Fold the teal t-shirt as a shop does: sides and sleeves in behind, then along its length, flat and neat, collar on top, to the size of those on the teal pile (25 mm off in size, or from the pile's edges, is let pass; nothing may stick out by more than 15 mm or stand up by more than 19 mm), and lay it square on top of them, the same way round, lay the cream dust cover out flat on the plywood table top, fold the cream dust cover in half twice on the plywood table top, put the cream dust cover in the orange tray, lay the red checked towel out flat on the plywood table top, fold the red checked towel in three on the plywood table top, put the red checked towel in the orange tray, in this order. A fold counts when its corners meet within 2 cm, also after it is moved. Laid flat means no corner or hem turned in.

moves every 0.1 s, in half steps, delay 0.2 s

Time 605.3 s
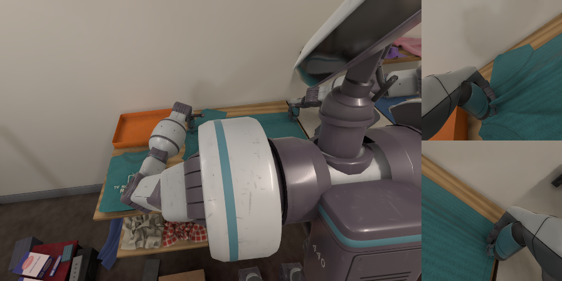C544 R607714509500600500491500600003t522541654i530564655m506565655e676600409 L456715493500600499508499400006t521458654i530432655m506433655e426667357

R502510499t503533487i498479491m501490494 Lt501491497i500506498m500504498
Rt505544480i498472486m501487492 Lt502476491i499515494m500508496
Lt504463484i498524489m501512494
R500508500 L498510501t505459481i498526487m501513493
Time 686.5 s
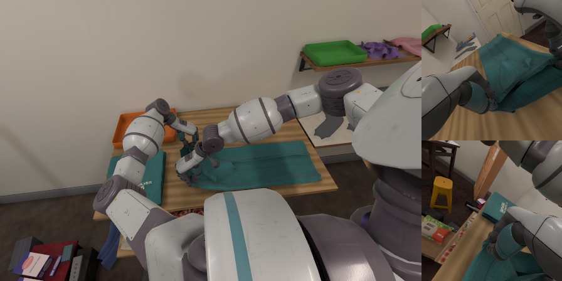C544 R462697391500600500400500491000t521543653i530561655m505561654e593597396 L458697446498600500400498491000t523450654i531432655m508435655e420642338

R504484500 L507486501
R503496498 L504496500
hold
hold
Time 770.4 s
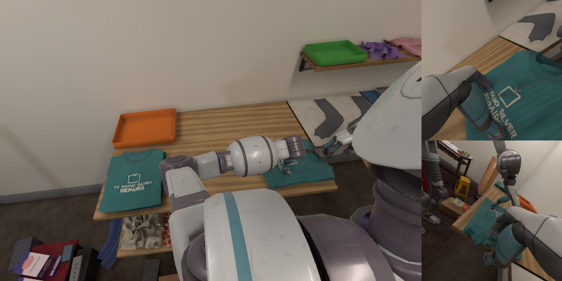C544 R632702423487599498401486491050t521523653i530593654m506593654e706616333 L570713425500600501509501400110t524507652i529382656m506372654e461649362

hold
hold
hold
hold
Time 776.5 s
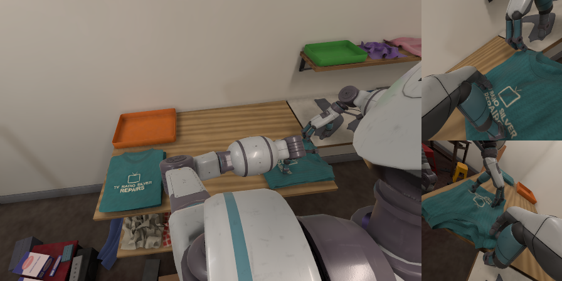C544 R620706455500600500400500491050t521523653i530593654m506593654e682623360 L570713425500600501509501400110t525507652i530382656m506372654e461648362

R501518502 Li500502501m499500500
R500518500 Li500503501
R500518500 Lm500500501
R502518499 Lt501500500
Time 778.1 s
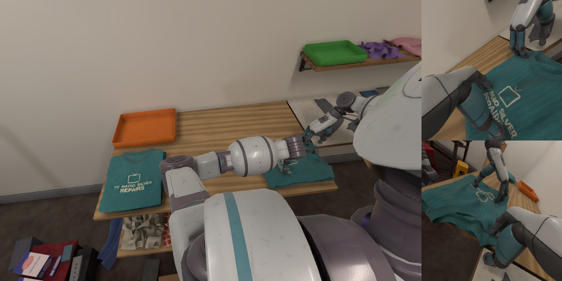C544 R620713455500600500400500491050t521523653i530593655m506593655e680626360 L570713425500600501509501400110t524507652i529383656m506372655e461648362

Li500503501
Ri500500499 Li500502500
R503502501m500501499 Li500501500
R508502502 Li500500499
R513502502
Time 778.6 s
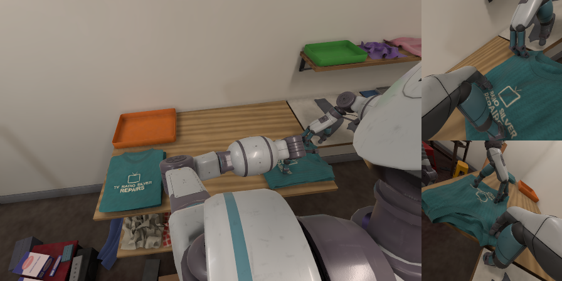C544 R620713455500600500400500491049t521523653i530593655m506593655e680626360 L570713425500600501509501400110t525507652i529383657m506372655e461648362

R513502502 Li500499500m499500500
R513502502 Li500501501
R513500502 Li500502501
R513500502499502498500m500499500
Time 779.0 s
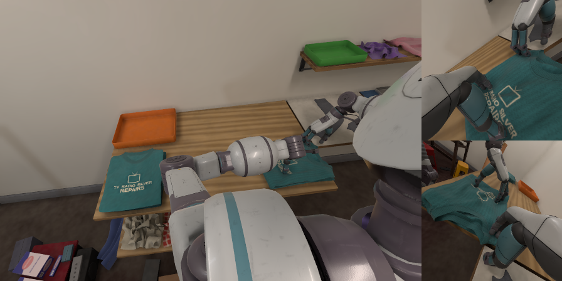C544 R622713455500600500400500491050t521523653i530593654m506594654e680626360 L570713425500600501509501400111t525507652i530382656m506371655e461648362

R513502502 Li500501500
R514502504
R514502504 Li500500499
R513502502m500499501
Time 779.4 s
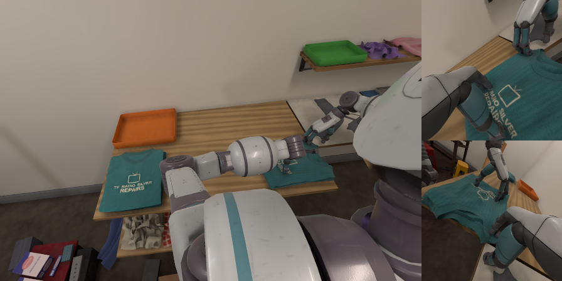C544 R625713455500600500400500492050t521523653i530594654m506594654e680626360 L570713425500600501509501400110t525507652i529383657m506372654e461648362

R512502500m500499501e504494503
R514502501 Li500502501
R513500502m500499500 Li500504502
R508500502
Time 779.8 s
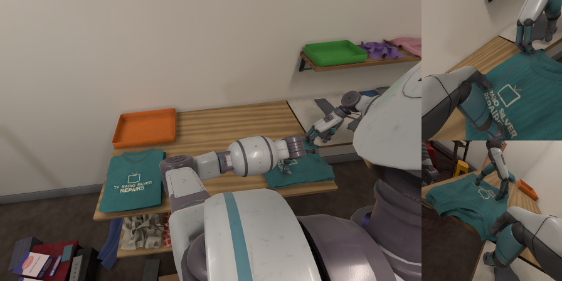C544 R627713456500600500400500492050t521523653i530594654m506593655e681625360 L570713425500600501509501400110t525507652i530382655m506372654e461649362

Li500503500
Li500501500
Rm500500499 Li500500499
hold
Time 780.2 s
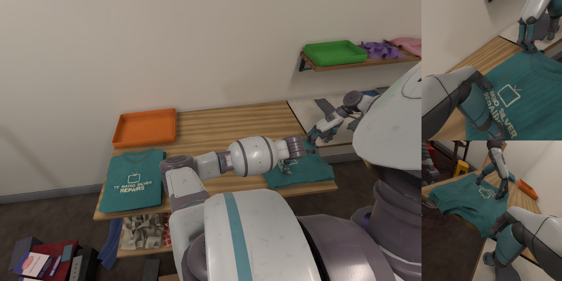C544 R629713456500600500400500492050t521523653i530594654m506593655e681625360 L570713425500600501509501400109t525507652i529384657m506372654e461649362

Rm500501500
Li500502501
Lt501500500i500502501
Li500503501
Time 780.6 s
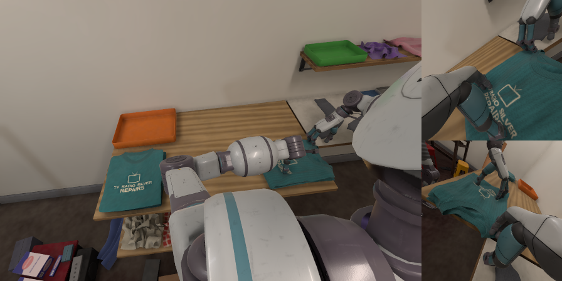C544 R629713456500600500400500492050t521523653i530594654m506593654e681625360 L570713425500600501509501400110t525507652i530382656m506372654e461649362

Ri500499501
Li500502500m501500500
R503494501i500498500
R507480501 Li500501500
R510466501500498500500
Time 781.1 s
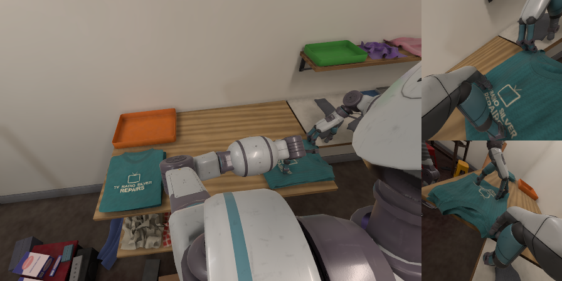C544 R629713456500600500400500492050t521523653i530593655m506593655e681625360 L570713425500600501509501400110t525507652i530383656m506372654e461649362

R510462501
R506470503i500501500
R504486500498500501500 Li500502501m499500500
hold
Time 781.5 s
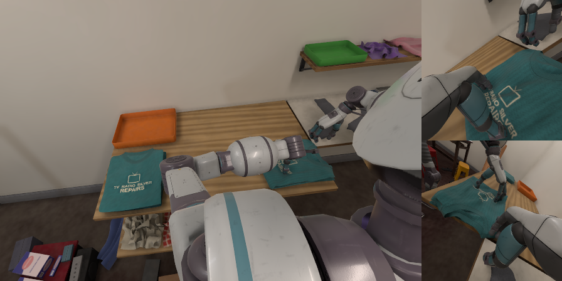C544 R630706456500600500400500491049t521523653i530592655m506593655e683622359 L570713425500600501509501400110t525507652i530383656m506372654e461649362

R500502500
Li500502500
Li500501500
Li500500499
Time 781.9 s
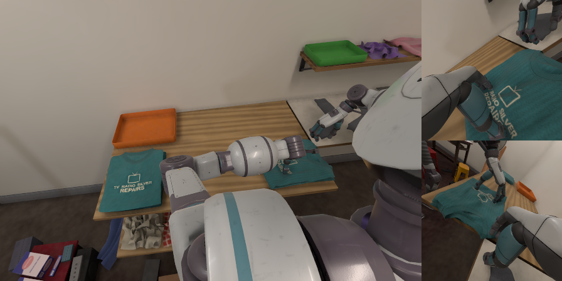C544 R631706456500600500400500491050t521523653i530593655m506593655e683622359 L570713425500600501509501400109t525507652i529384657m506372654e461649362

hold
Li500499500m500499500
Li500501501
hold
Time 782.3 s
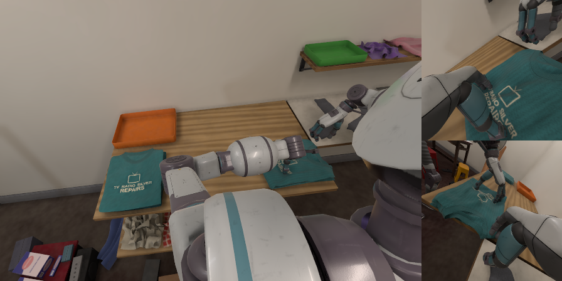C544 R631706456500600499400500491050t521523653i530593655m506593655e683622359 L570713425500600501509501400110t525507652i529382656m506372654e461649362

hold
hold
Li500500499
Li500499499
hold
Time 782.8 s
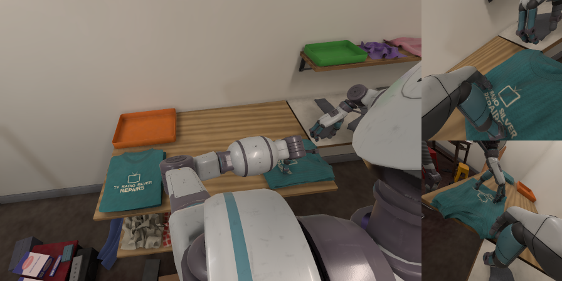C544 R630706456500600499400500491050t521523653i530593655m506593655e683622359 L570713425500600501509501400110t525507652i529383657m506371654e461649362

hold
Li500501501m500501500
Li500502501
hold
hold
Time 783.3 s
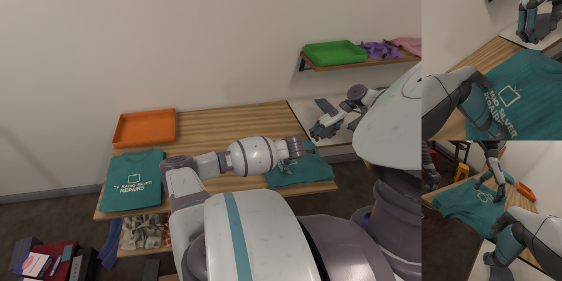C544 R630706456500600499400500491050t521523653i530593655m506593655e683622359 L570713425500600501509501400110t525507652i529382656m506372654e461649362

hold
Li501500500
Lt500500501
Lt500500501i500499500m500500501
Lt499500500
hold
Lt500500499
Li500499499
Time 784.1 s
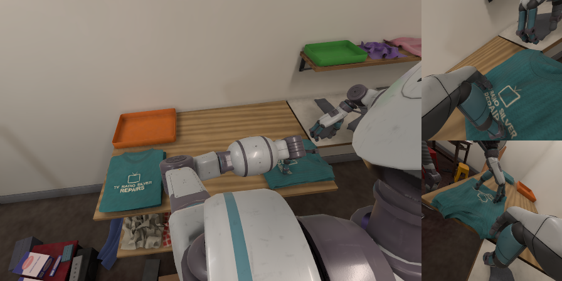C544 R631706456500600499400500491050t521523653i530593655m506593655e683622359 L570713425500600501509501400110t524507652i530382657m506372655e461649362

Lt500499501i500498499
Lt500499501
Lt501499501m500500499
Lt501500500
Li500500501
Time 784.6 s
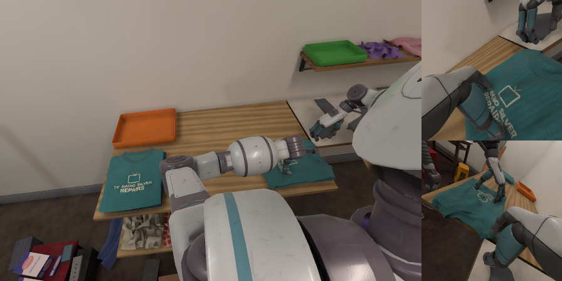C544 R630706456500600499400500491050t521523653i530593655m506593655e683622359 L570713425500600501509501400110t524507653i530381656m506372655e461649362

Lt500501499i500501500
Lm500501500
hold
Lt500499501
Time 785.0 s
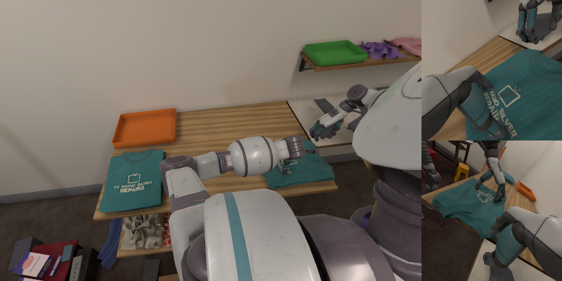C544 R630706456500600499400500491050t521523653i530593655m506593655e683622359 L570713425500600501509501400110t525507652i530381656m506371654e461649362

Lm500500501
R502500499 Li500502501
R504496495501500502500 L500498500t500500499i500503501
R509494488500500504500
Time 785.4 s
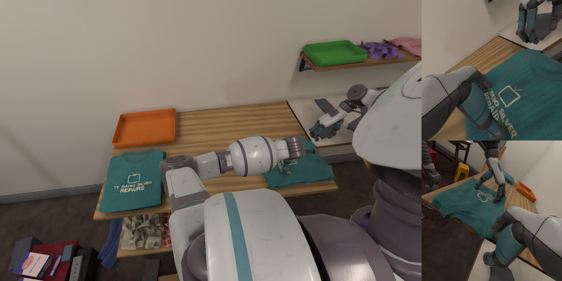C544 R631706456500600499400500491050t521523653i530593655m506593655e683622359 L570713425500600501509501400110t524507653i530381656m506372655e461649362

R513492481499500507500 L500496500
R514496476499500507500 L502498499498500501500
R516496471500500509500e528494473 L501498497t500502501
R517496465500500509500 L502500495t498504501
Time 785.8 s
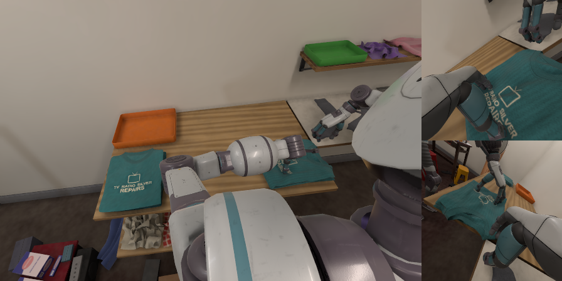C544 R633704453496600500400496491050t521523653i530593655m506593655e687622356 L570712425500600500509500400109t524507652i529383656m506372655e461648363

R518498462499500507500 L501500493t497504501
R515500462498500508500 L501502490t498503500
R515498462498500508500 L501502490
R514500460498500508500 L502502487
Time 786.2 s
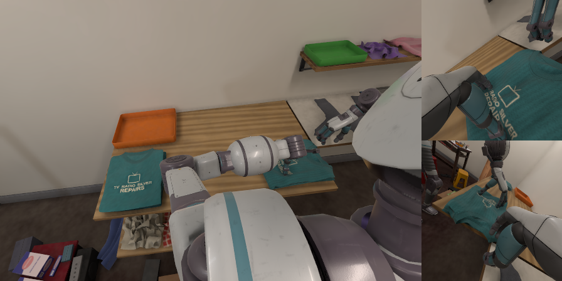C544 R636704446491600500401491491050t521523653i530593655m506593655e693621349 L570712424500600500509500400114t522512653i529383656m506371655e461649362

R514498460499500507500 L503500485
R514498460498500508500 L503500485m500501499
R514498460498500508500 L501500486t499501499
R513502458498500508500e525490467 L501502486
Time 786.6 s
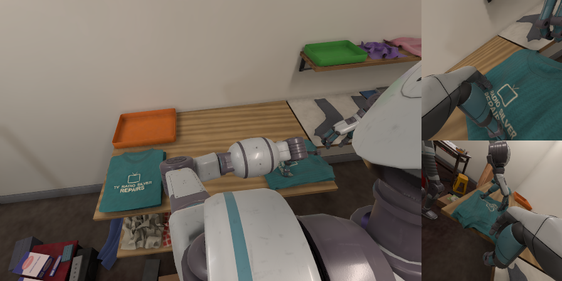C544 R639703438486599499401486491050t521523653i530593655m506593655e699621342 L570712421500600500509500400114t522511653i529383656m506372655e461649362

R513502458499500507500 L503502485e498500501
R511500459500500509500 L504500486t499502500i500501500e500498500
R511498459499500510500 L503498489t500502500i500499500m500500501e500498500
R513502458498500508500 L502502487i500499500
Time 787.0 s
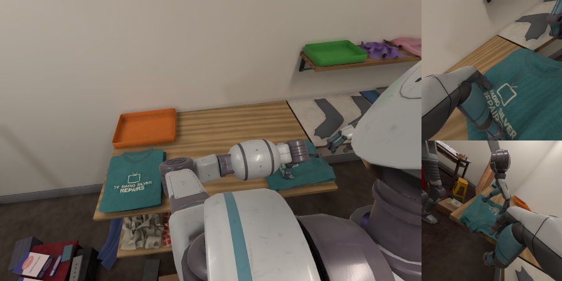C544 R641703429480598499402480492050t521523653i530593655m506593655e704619335 L571712419500600500509500400114t521512652i529384657m506372654e461650362

R510502457498500508500 L503502489
R510500460499500507500 L504500491i500501500
R510500460499500507500 L505500493
R511502459498500508500 L507502492t500500499
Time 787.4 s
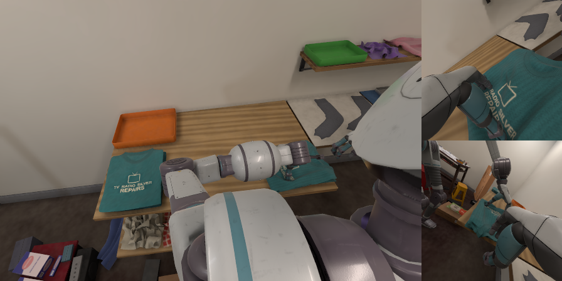C544 R643703421475597498404475492050t521523653i530593655m506593655e708617328 L571712416500600500509500400116t521513652i529382656m506372655e461650361

R511504459499500510500 L510502494
R510502460499500510500 L513502495
R509504458498500508500 L514500497
R507504459498500508500 L515500498t501499500
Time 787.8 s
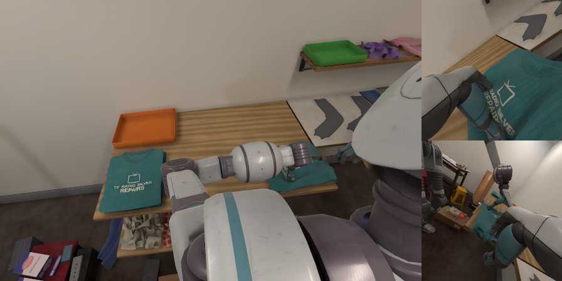C544 R645703413469595498405469492050t521523653i530593655m506593655e711616321 L573712415500600500509500400115t521512651i529383656m506372655e463651361

R506506458499500510500 L513500499t501498501
R504506459499498514500 L513500502t501497501
R507506459499500514500 L513500502t501495501m500500499
R504508463498500513500 L514502501
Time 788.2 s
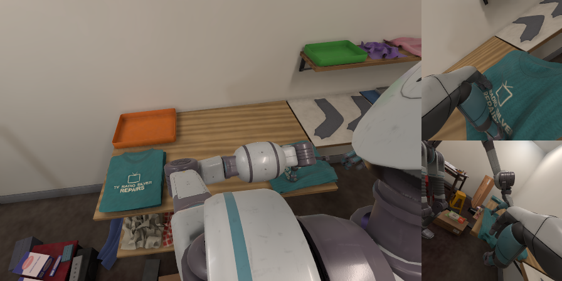C544 R646704404463593497408462492050t521523653i530593655m506593655e714614316 L576712415500600500509500400113t521511652i529383656m506372655e465652362

R505508465499500510500 L514502501
R504506470499498510500e506492490 L513500502e510496506
R503504477499500507500 L510500501t501500500e507494505
R501504486498500505500 Lm500500501
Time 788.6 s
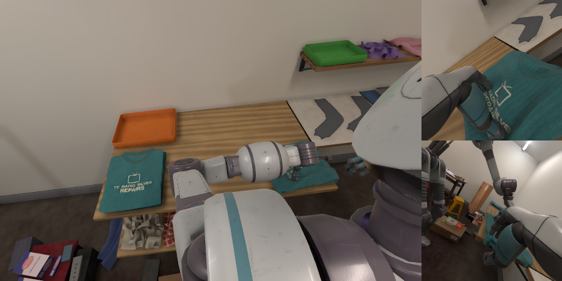C544 R647705397455589497411455492050t521523653i530593655m506593655e716613312 L579712415500600500509500400109t522507652i529383656m506372654e468652362

hold
L500502500
Lt501500500m501500500
hold
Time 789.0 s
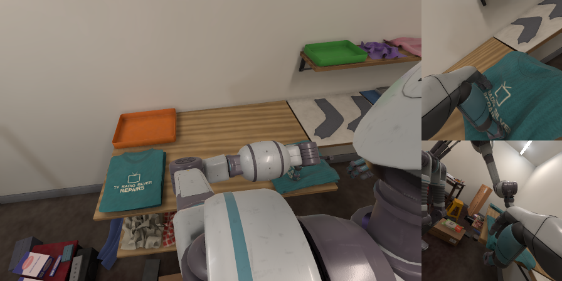C544 R647706395453588496412453493050t521523653i530593655m506593655e716612311 L579712415500600500509500400109t522507652i529383656m506372655e468651363

R500500500
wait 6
Lm499500500
hold
hold
Li501501500
hold
hold
hold
Lm501500500
Li499501501
hold
hold
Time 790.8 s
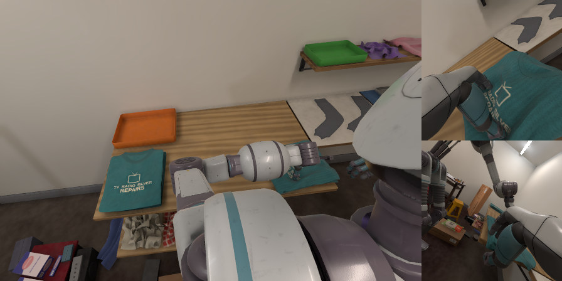C544 R647706395453588496412453493050t521523653i530593655m506593655e716612311 L579712415500600500509500400109t522507652i530383656m506372654e468651363

hold
Li500499499
Li500497499
Li500496499
Li500496499
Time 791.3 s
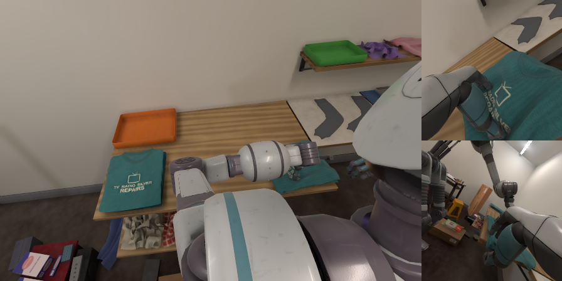C544 R647706395453588496412453493050t521523653i530593655m506593655e716612311 L579712415500600500509500400109t522507652i529384657m506372654e468651363

hold
hold
hold
Li500501500
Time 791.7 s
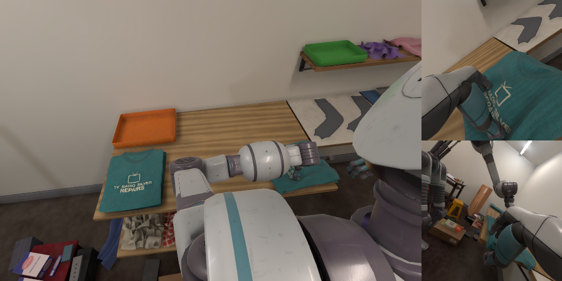C544 R647706395453588496412453493050t521523653i530593655m506593655e716612311 L579712415500600500509500400110t522507652i529381656m506372654e468651363

hold
hold
Li500494499m499500500
Li500492499
Li500492498
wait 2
Li500497499m501500500
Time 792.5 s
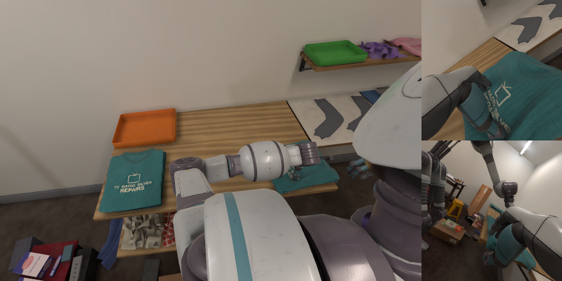C544 R647706395453588496412453493050t521523653i530593655m506593655e716612311 L579712415500600500509500400113t522507652i529374655m505372654e468651363

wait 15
Lm500501500
hold
hold
hold
hold
hold
hold
Lt501500499
Lm500500501
hold
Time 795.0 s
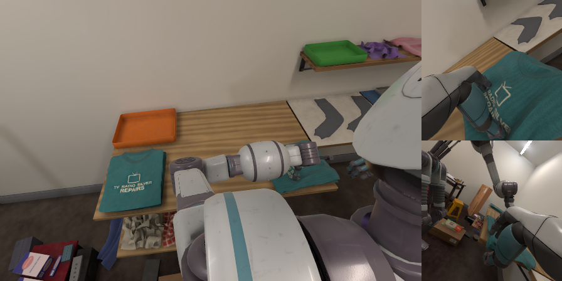C544 R647706395453588496412453493050t521523653i530593655m506593655e716612311 L579712415500600500509500400113t522506652i529375655m506372654e468651363

Lt502500501
hold
Lm500500499
hold
hold
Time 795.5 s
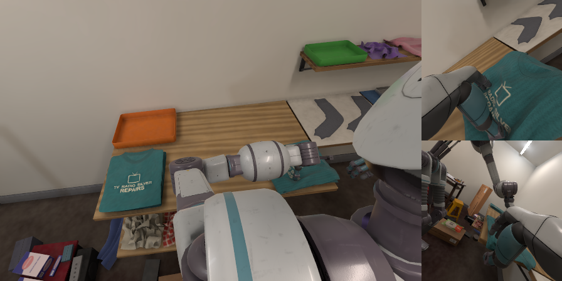C544 R647706395453588496412453493050t521523653i530593655m506593655e716612311 L579712415500600500509500400113t524507653i529375655m506372655e468651363

Lt501501499
hold
Lt500501499
hold
Lt501500500
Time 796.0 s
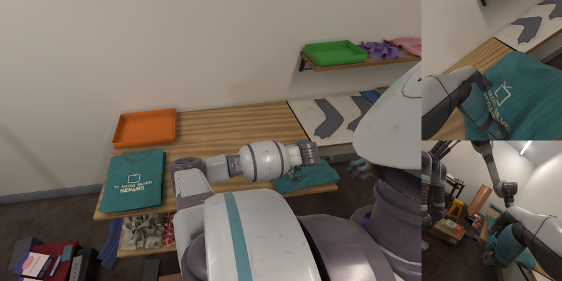C544 R647706395453588496412453493050t521523653i530593655m506593655e716612311 L579712415500600500509500400114t524507652i529375655m506372654e468651363

hold
hold
hold
hold
hold
Lt500500501
Lt499500500
hold
Lm501500501
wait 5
Lm500500499
hold
hold
hold
Lm499500500
hold
hold
hold
hold
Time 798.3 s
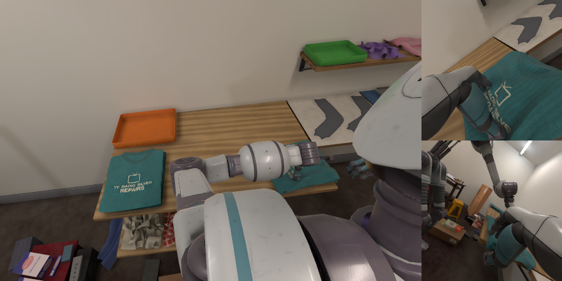C544 R647706395453588496412453493050t521523653i530593655m506593655e716612311 L579712415500600500509500400114t523507652i529374655m506372655e468651363

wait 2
Lm501501500
Lm501501501
hold
L500498500
L500486500
L500472500t499502501
L501460502499504498500t498504501
L505458504499510498500t498504500m500499499
L513462515500520500500e493468520
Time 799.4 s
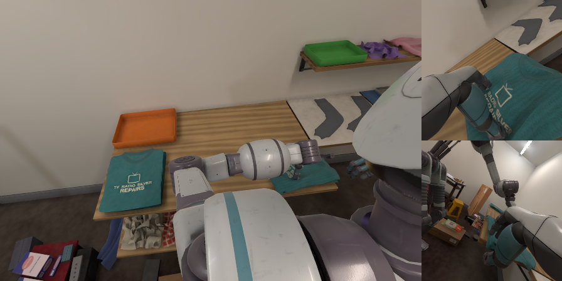C544 R647706395453588496412453493050t521523653i530593655m506593655e716612311 L579707415500600500508500400116t522510653i529374655m506372655e468650364

L525468525500526500500
L534474536500526500500t500501500
L537484537500522500500
L530492533500518500500
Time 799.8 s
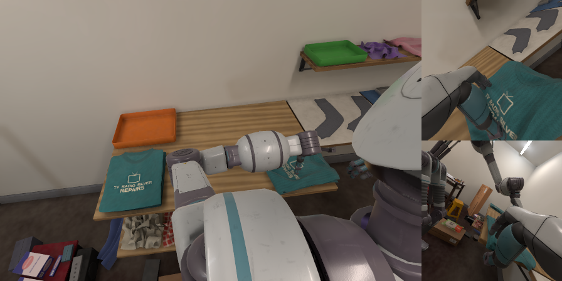C544 R647706395453588496412453493050t521523653i530593655m506593655e716612311 L584700420500600500492500400119t521512652i529374655m506371654e468644368

L523496524499512498500
L512498514499506498500
hold
L500500500502500499500
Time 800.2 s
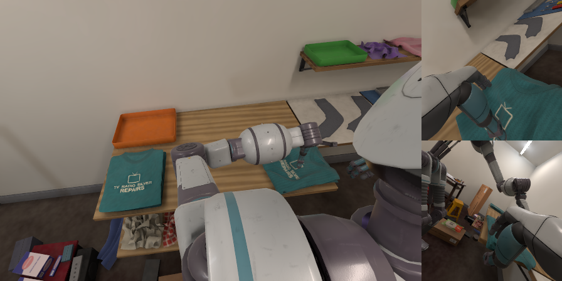C544 R647706395453588496412453493050t521523653i530593655m506593655e716612311 L589699425500600499483499401119t521512652i529374655m506371654e471642370

hold
hold
L498500501
R498500501 L496500500 B500500499
